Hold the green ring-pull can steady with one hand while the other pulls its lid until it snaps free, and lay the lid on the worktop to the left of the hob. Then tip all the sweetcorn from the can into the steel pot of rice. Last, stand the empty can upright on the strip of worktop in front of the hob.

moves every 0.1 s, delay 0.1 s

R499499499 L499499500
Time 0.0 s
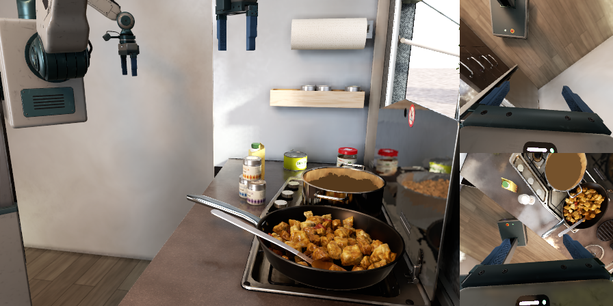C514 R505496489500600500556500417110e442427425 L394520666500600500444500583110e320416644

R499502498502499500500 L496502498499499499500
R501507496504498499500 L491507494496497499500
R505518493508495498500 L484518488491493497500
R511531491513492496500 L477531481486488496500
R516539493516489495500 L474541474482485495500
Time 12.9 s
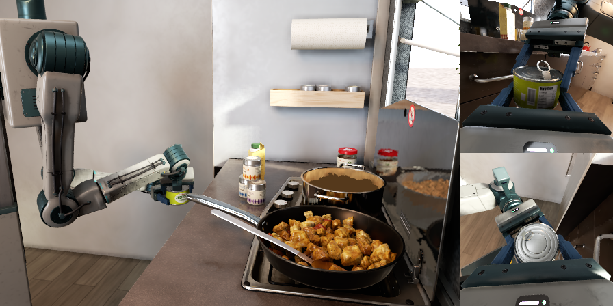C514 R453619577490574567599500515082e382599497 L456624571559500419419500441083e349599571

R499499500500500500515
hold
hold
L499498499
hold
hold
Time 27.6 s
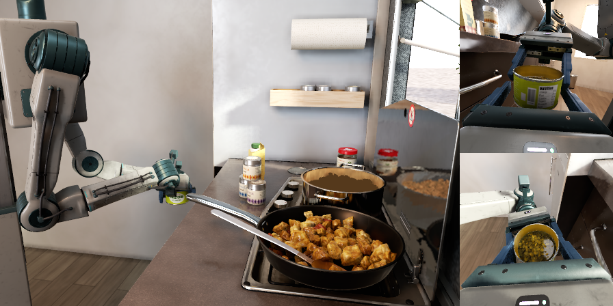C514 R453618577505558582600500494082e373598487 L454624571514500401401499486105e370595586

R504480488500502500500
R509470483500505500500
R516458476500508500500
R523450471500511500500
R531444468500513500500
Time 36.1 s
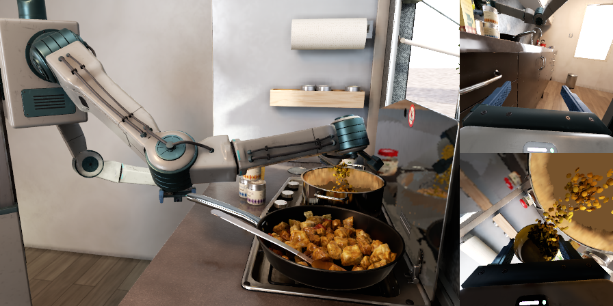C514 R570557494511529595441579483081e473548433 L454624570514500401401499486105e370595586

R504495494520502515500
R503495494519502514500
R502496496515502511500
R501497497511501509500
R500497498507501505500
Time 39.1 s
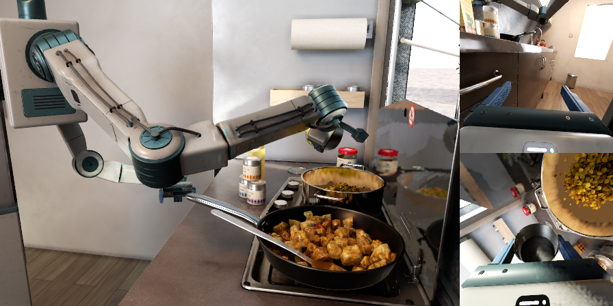C514 R566550499529549582450581469081e468542421 L454624570514500401401499486105e370595586

R474497510474515486500
R471501506474515488500
R468505500474515489500
R464510493473514490500
R460514485471513490500
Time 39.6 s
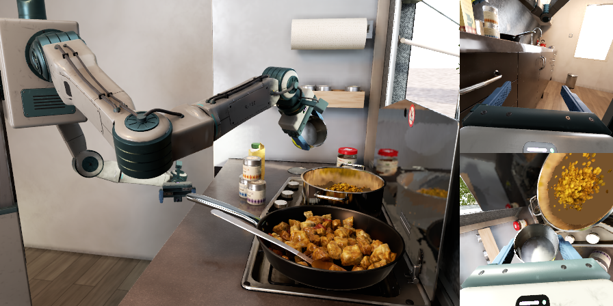C514 R556550502552567552455574450081e463535413 L454624570514500401401499486105e370595586

R455518478469512490500
R451522472467511491500
R448526468466510492500
R446529466466509494500
R444532466466510495500
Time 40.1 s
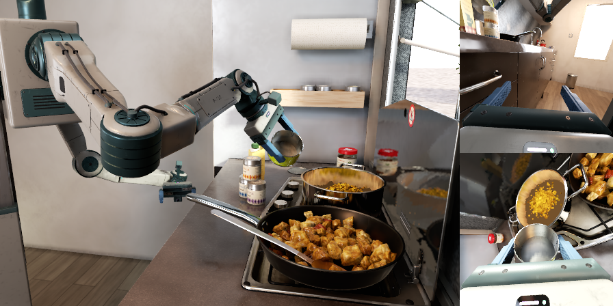C514 R536561492566574509453551427081e458535408 L454624570514500401401499486105e370595586

R443533467467510496500
R444531472470511497500
R447529478473512498500
R451527485477513500500
R454526490479513501500
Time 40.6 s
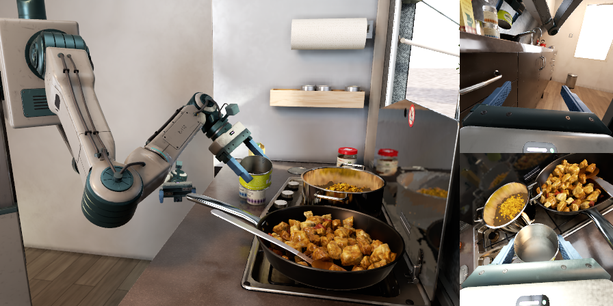C514 R516572482568567472445523420081e442568421 L454624570514500401401499486105e370595586

R456528494481513502500
R457530497482513502500
R459535499484513502500
R463538501486512502500
R472535501490509502500
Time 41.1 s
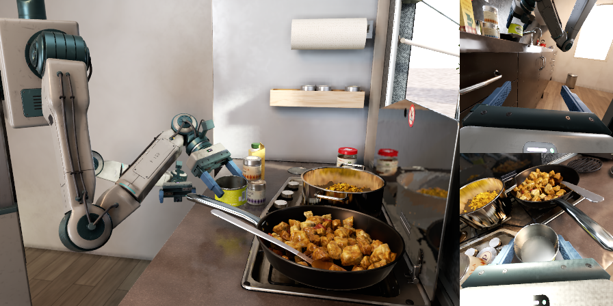C514 R501585480560560447431505428081e415594450 L454624570514500401401499486105e370595586

R482529501494506501517
R491518501
hold
hold
R499500500
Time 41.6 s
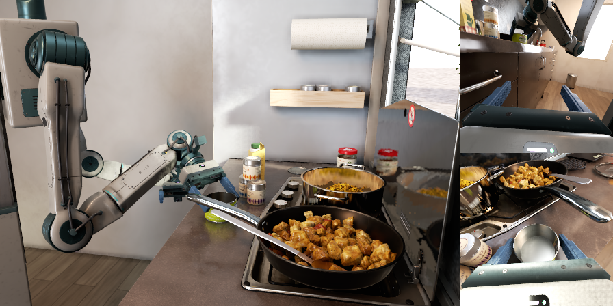C514 R497592481556557441427500431098e405597457 L454624570514500401401499486105e370594586

hold
hold
hold
hold
hold
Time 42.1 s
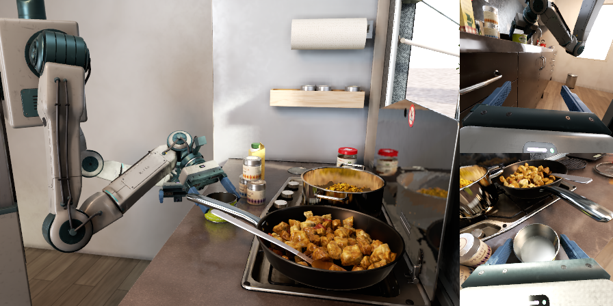C514 R497593481556557441427500431098e405597457 L454624570514500401401499486105e370594586

hold
hold
R496495503
R492490507
R485482514
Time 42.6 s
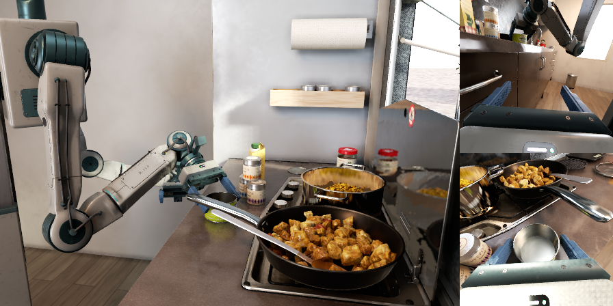C514 R496592481557557441427500431098e404598459 L454624570514500401401499486105e370594586

R479474520
R474469525
R473467526
R477472522
R482479516499500500500
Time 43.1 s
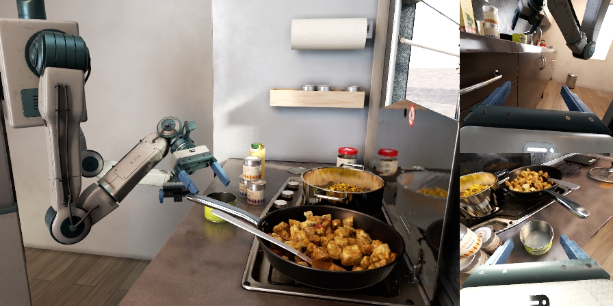C514 R489583489557558441428500431098e397601475 L454624570514500401401499486105e370594586

R489487509
hold
hold
hold
hold
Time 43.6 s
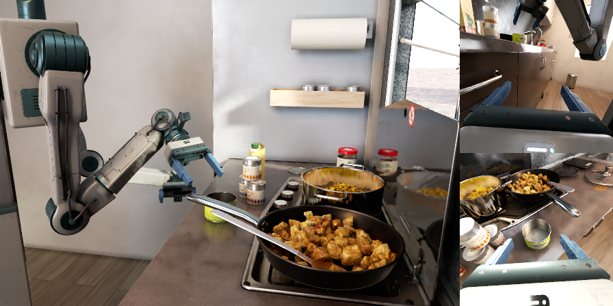C514 R486579492557557441428500431098e391601489 L454624570514500401401499486105e370594586

hold
hold
hold
R500500500
hold
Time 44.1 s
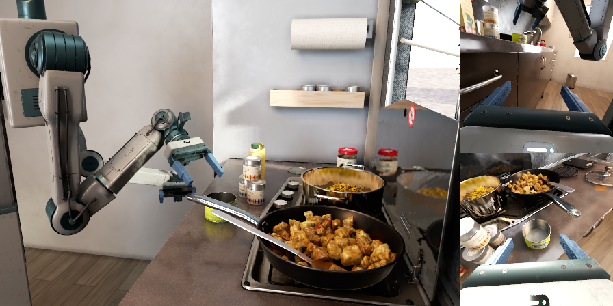C514 R486579492557557441428500431098e391601489 L454624570514500401401499486105e370594586

hold
hold
hold
hold
hold
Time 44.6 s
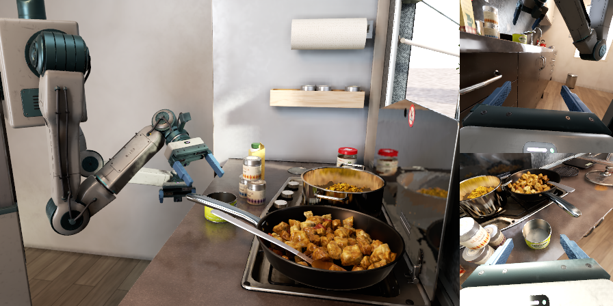C514 R486579492556557441428500431098e392601489 L454624570514500401401499486105e370594586

hold
hold
hold
hold
hold
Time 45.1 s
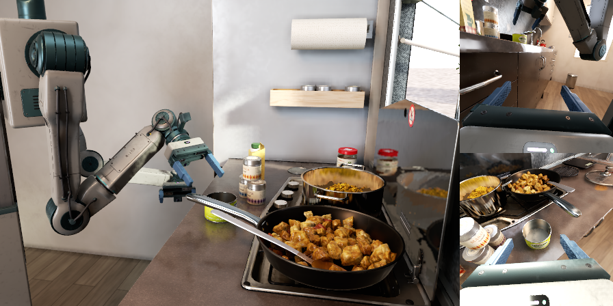C514 R486579492557557441428500431098e392601489 L454624570514500401401499486105e370594586

hold
hold
hold
hold
hold
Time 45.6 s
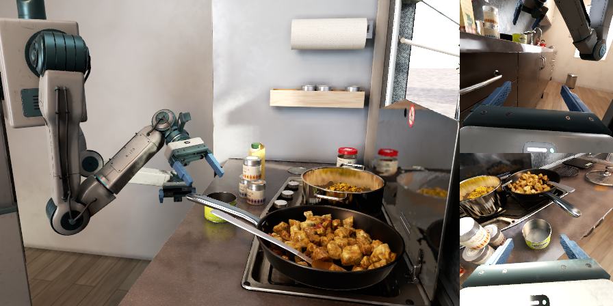C514 R486579492557557441428500431098e392601489 L454624570514500401401499486105e370594586

hold
hold
hold
hold
hold
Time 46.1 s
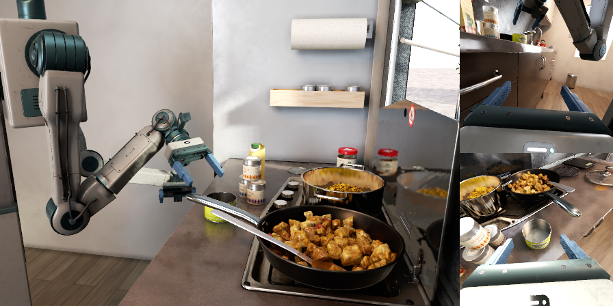C514 R486579492557557441428500431098e392601489 L454624570514500401401499486105e370594586

hold
hold
hold
hold
hold
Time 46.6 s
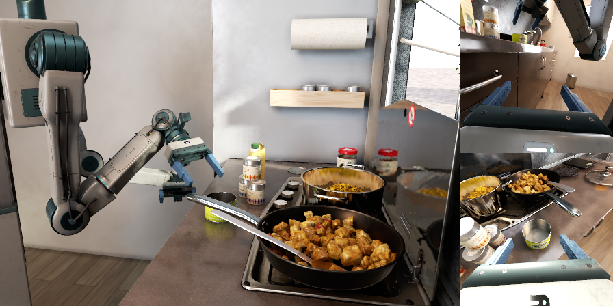C514 R486579492557557441428500431098e392601489 L454624570514500401401499486105e370594586

hold
hold
hold
hold
hold
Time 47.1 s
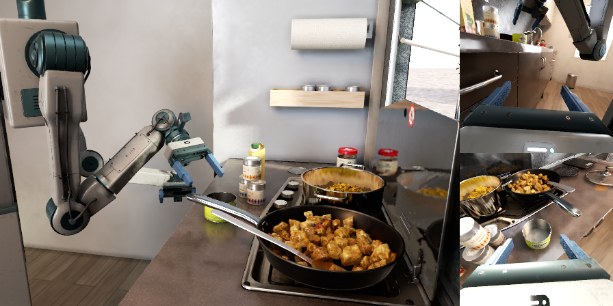C514 R486579492557557441428500431098e392601489 L454624570514500401401499486105e370594586

hold
hold
hold
hold
hold
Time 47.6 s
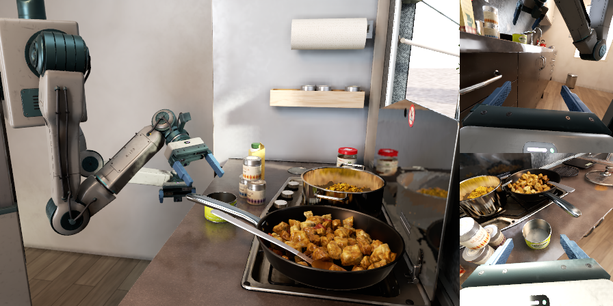C514 R486579492557557441428500431098e392601489 L454624570514500401401499486105e370594586

hold
hold
hold
hold
hold
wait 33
done
